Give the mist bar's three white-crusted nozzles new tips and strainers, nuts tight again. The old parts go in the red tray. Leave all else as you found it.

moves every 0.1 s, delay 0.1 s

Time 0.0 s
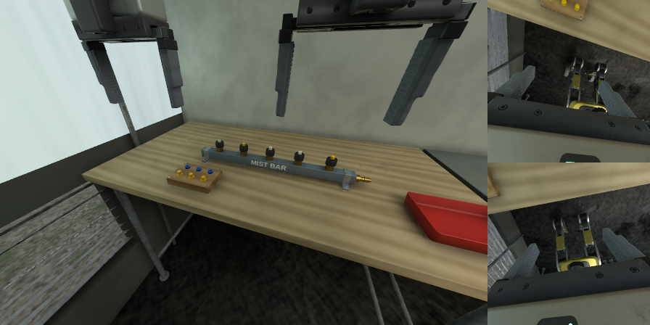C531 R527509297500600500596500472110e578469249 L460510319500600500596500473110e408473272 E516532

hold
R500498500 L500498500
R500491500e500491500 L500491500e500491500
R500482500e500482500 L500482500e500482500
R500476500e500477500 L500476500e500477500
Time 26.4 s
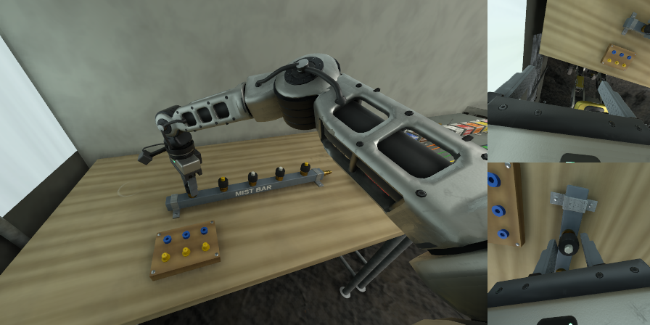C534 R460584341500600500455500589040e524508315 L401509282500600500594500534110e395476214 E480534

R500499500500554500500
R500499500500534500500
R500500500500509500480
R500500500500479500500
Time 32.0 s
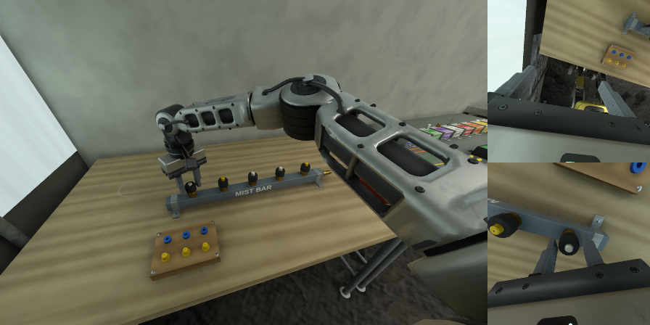C534 R460583341500600500416500445041e526514317 L401509282500600500594500534110e395476214 E480534

R500499500500558500500
R500500500500558500500
R500500500500557500500
R500500500500557500500
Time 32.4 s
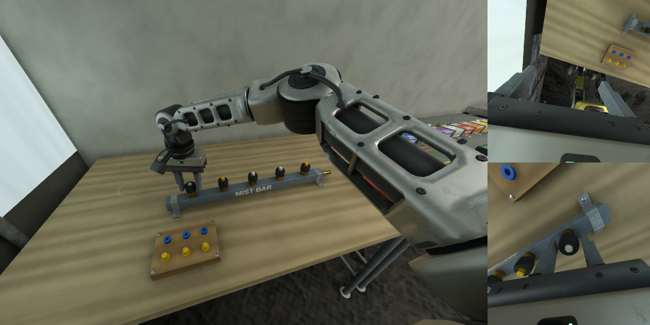C534 R460583341500600500403500526041e525510316 L401509282500600500594500534110e395476214 E480534

R500500500500557500500
R500500500500557500500
R500500500499557500500
R500500500499557500500
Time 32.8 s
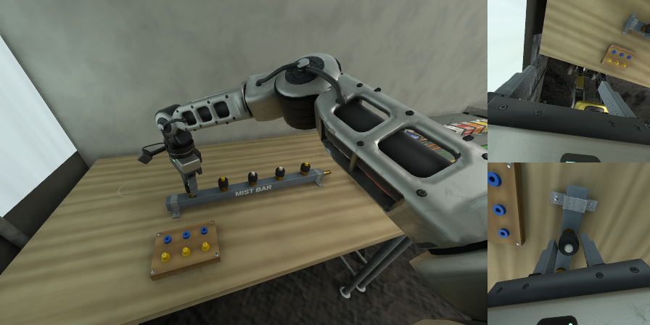C534 R460583341500600500454500589041e524508315 L401509282500600500594500534110e395476214 E480534

R500500500500554500500
R500500500500534500500e495492495
R500500499500509500480
R500499500500479500500
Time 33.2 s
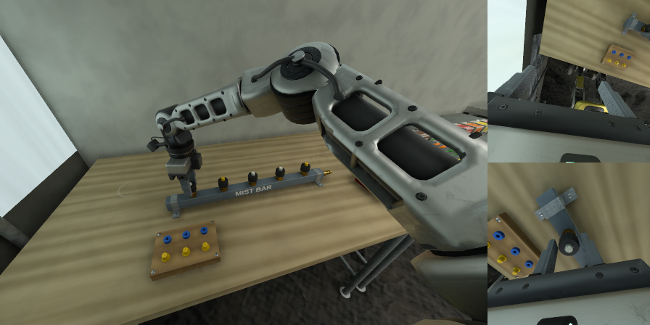C534 R460583341500600500502500600033e522505313 L401509282500600500594500534110e395476214 E480534

R500500500500456500500
R500500500500445500500
R500500500500442500500
R500500500500442500500
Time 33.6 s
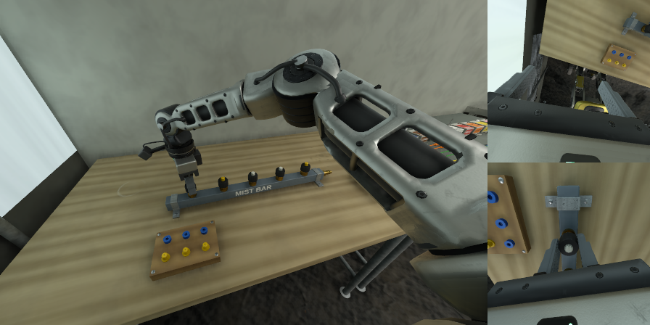C534 R460583341500600500435500576030e524508315 L401509282500600500594500534110e395476214 E480534

R500500500500443500500
R500500500500443500500
R500500500500442500500
R500500500500442500500
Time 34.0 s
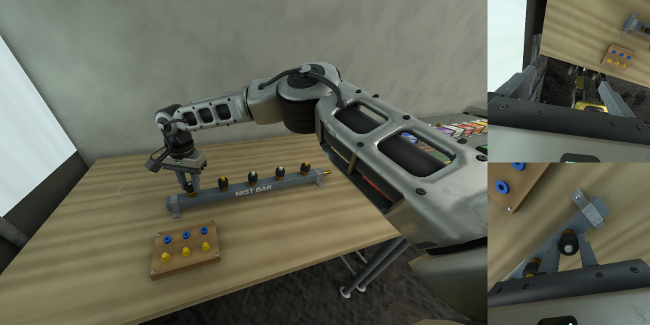C534 R460583341500600500400500503030e526512317 L401509282500600500594500534110e395476214 E480534

R500500500500443500500
R500500500500443500500
R500500500500443500500
R500500500500442500500
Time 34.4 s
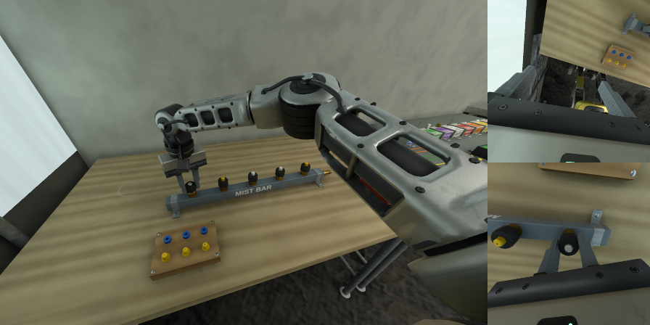C534 R460583341500600500431500428030e527515318 L401509282500600500594500534110e395476214 E480534

R500500500500442500500e501503501
R500500500500443500500
R500500500500443500500
R500500500500442500500
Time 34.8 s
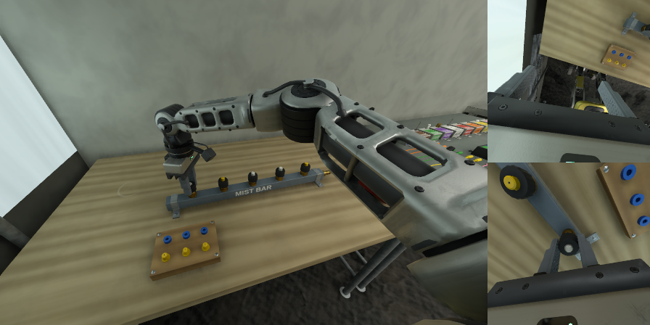C534 R460583341500600500507500400030e527517318 L401509282500600500594500534110e395476214 E480534

R500500500500442500500
R500500500500443500500
R500500500500443500500
R500500500500443500500
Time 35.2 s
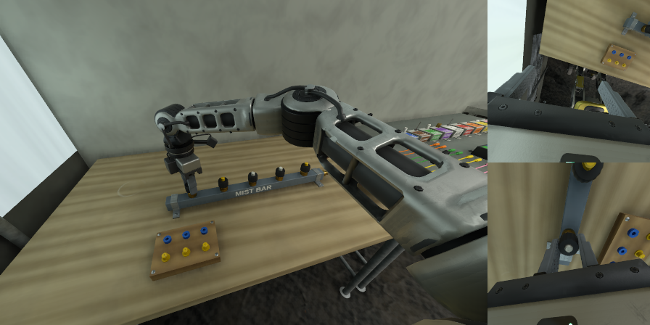C534 R460583341500600500579500438030e528519319 L401509282500600500594500534110e395476214 E480534

R500500500500442500500
R500500500500442500500e501500500
R500500500500443500500
R500500500500443500500
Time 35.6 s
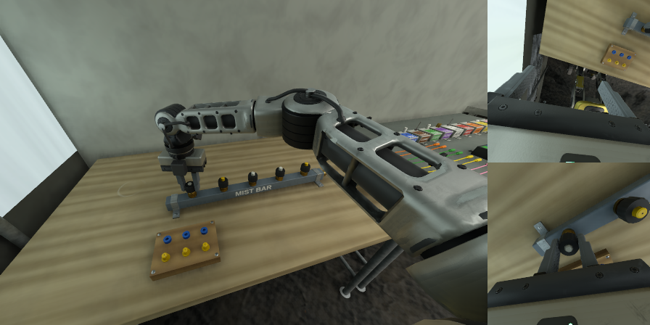C534 R460583341500600500599500517030e528520319 L401509282500600500594500534110e395476214 E480534

R500500500500442500500
R500500500500442500500
R500500500500446500500
R500500500500466500500
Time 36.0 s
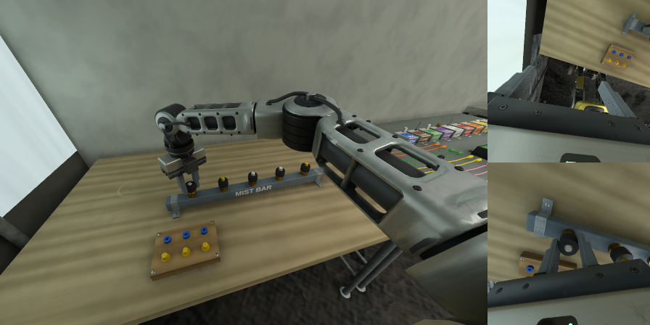C534 R460583341500600500554500584030e528522319 L401509282500600500594500534110e395476214 E480534

R500500500500487500500
hold
hold
R500500500500502500510
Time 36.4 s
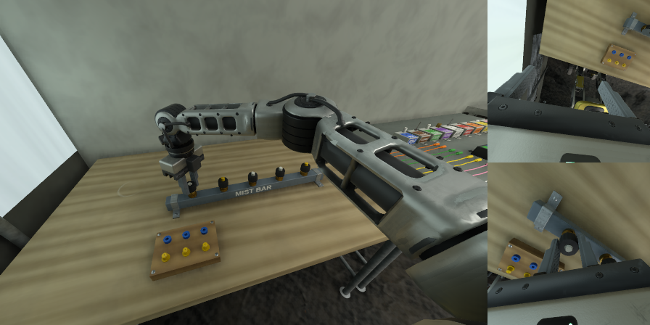C534 R460583341500600500544500590030e528522319 L401509282500600500594500534110e395476214 E480534

R500500500500507500500
R500500500500524500500
R500500500500542500500
R500500500500552500500
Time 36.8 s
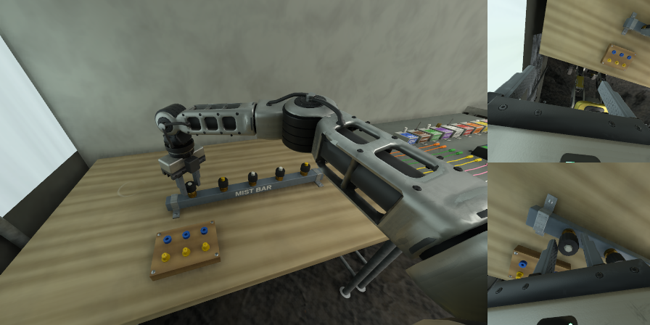C534 R460583341500600500571500570040e528522319 L401509282500600500594500534110e395476214 E480534

R500500500500556500500
R500500500500557500500e498494499
R500500500500557500500
R500499500500557500500
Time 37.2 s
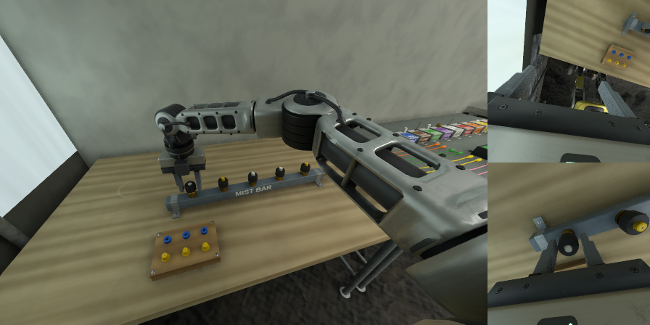C534 R460583342500600500600500496040e528520319 L401509282500600500594500534110e395476214 E480534

R500500500500557500500
R500500500500557500500
R500500500500557501500
R500500500500557501500e499493499
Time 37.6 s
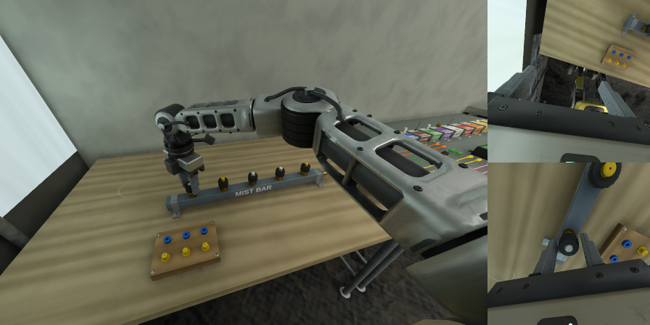C534 R460583341500600500564500423040e528519319 L401509282500600500594500534110e395476214 E480534

R500500500500557500500
R500500499500556500500
R500500500500557500500
R500500500500557500500
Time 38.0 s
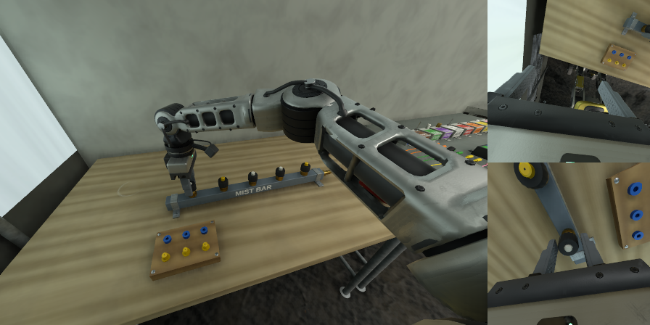C534 R460583341500600500487500401040e527516318 L401508282500600500594500534110e395476214 E480534

R500499500500557500500
R500500500500557500500
R500500500500557500500
R500500500500557500500e497492497
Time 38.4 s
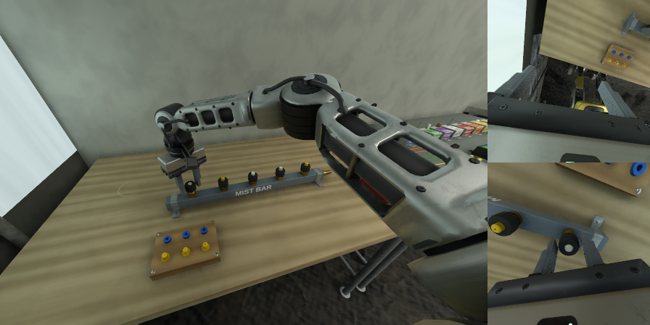C534 R460583341500600500418500443040e527514317 L401508282500600500594500534110e395476214 E480534

R500500500500557500500
R500500500500557500500
R500500500500556500500
R500500500500556500500
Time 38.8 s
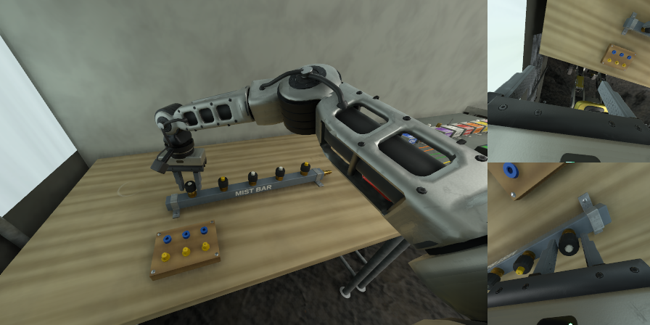C534 R460582341500600500402500522040e526511316 L401508282500600500594500534110e395476214 E480534

R500500500500557500500
R500500500500557500500
R500500500500557500500e495490495
R500500500500557500500
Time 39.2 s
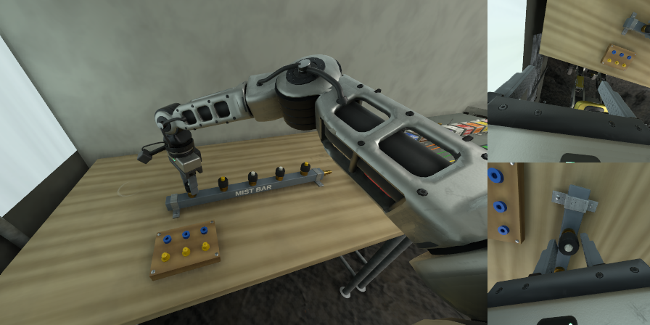C534 R460583341500600500451500587040e524508315 L401509282500600500594500534110e395476214 E480534

R500500500500553500500
R500500500500534500500
R500500500500509500480
R500499500500479500500
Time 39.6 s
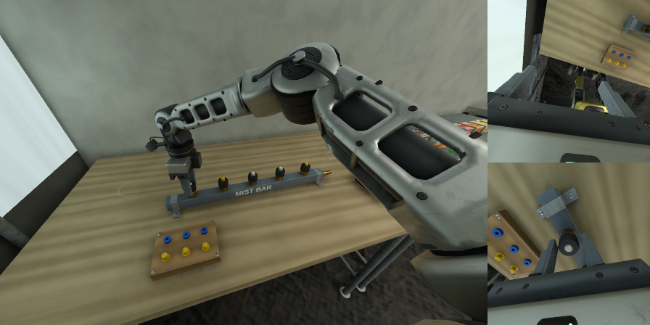C534 R460583341500600500498500600032e523506313 L401509282500600500594500534110e395476214 E480534

R500500500500456500500
R500500500500445500500
R500500500500443500500
R500500500500443500500
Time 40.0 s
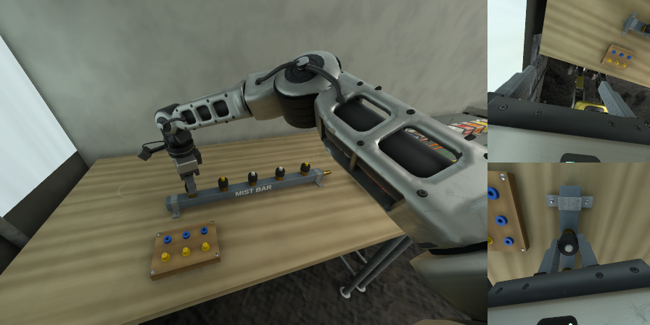C534 R460583341500600500433500574030e524509315 L401509282500600500594500534110e395476214 E480534

R500500500500443500500
R500500500500443500500
R500500500500443500500
R500500500500443500500
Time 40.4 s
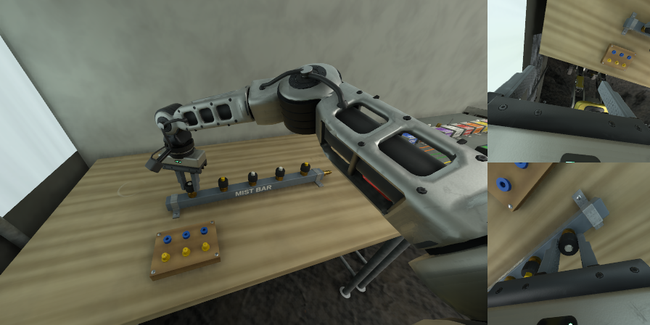C534 R460583341500600500400500500030e526512317 L401509282500600500594500534110e394476214 E480534

R500500500500443500500
R500499500500443500500e501503501
R500499500500443500500
R500499500500443500500
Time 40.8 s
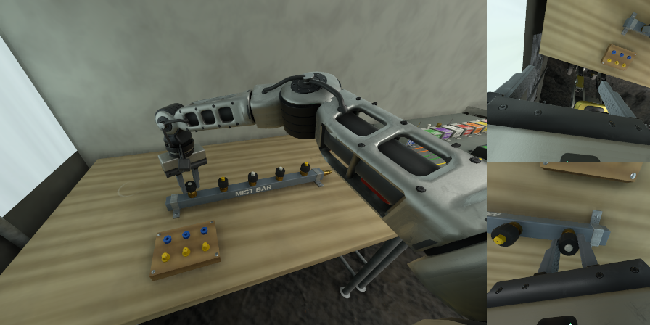C534 R460583341500600500433500426030e527514318 L401509282500600500594500534110e395476214 E480534

R500499500500443500500
R500499500500443500500
R500499500500443500500
R500499500500443500500
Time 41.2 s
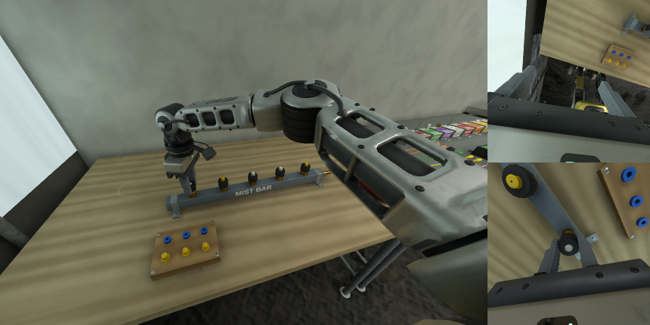C534 R460582341500600500509500400030e527517318 L401509282500600500594500534110e395476214 E480534

R500499500500443500500
R500499500500443500500
R500499500500443500500
R500499500500443500500e501501500
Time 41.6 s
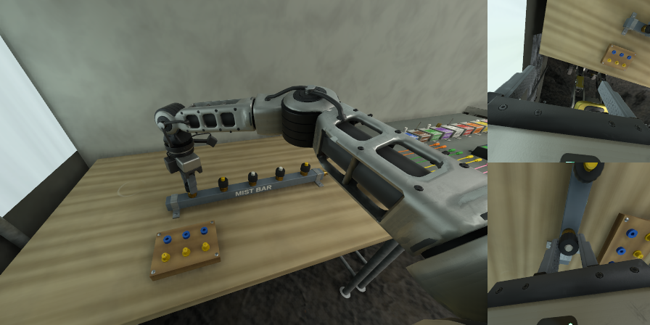C534 R460582341500600500580500440030e528519319 L401509282500600500594500534110e395476214 E480534

R500499500500443500500
R500499500500443500500
R500499500500443500500
R500499500500443500500
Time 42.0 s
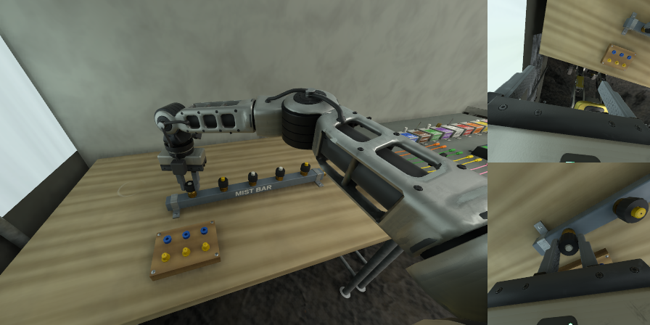C534 R460582342500600500598500518030e528520319 L401509282500600500594500534110e395476214 E480534

R500500499500443500500
R500501500500443500500
R500500500500447500500
R500500500500466500500
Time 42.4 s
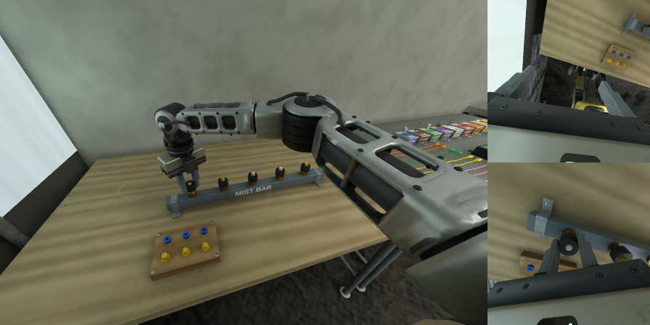C534 R460582341500600500555500584030e528522319 L401509282500600500594500534110e395476214 E480534

R500500500500487500500
hold
hold
R500492499500502500500
